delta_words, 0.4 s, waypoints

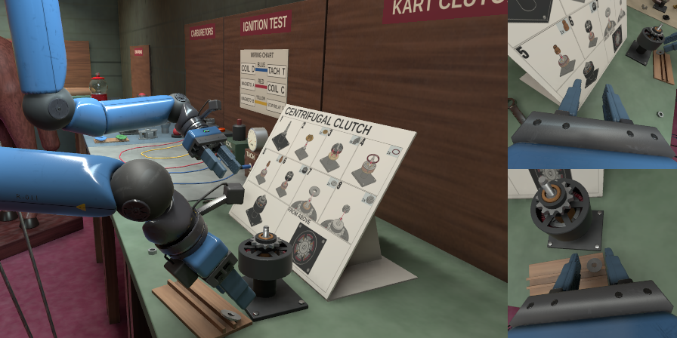R -24 337 583, 48 80 36, 61 -1 -80, 44. L -57 263 1005, 62 57 -53, -65 0 -76, 39. Base. Camera 1234, 0 25 97, 100 -2 0

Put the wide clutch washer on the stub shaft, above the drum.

R down 30 away 1 tipaway 1 L right 0 B500500500
